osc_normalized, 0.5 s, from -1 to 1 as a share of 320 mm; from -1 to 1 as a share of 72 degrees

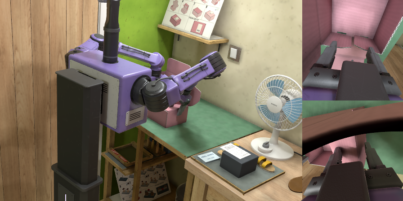R 523 -28 91, 5 32 -95, -13 -94 -32, 59. L 557 165 101, 1 0 -100, -99 15 -1, 75. Base. Camera -941 -1041 864, 72 58 -38, 66 -75 10

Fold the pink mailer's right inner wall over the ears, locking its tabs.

[0.001, 0.005, -0.110, -0.160, 0.027, 0.001, -0.17, 0.000, 0.000, 0.000, 0.000, 0.000, 0.000, -0.58, 0.000, 0.000, 0.000]
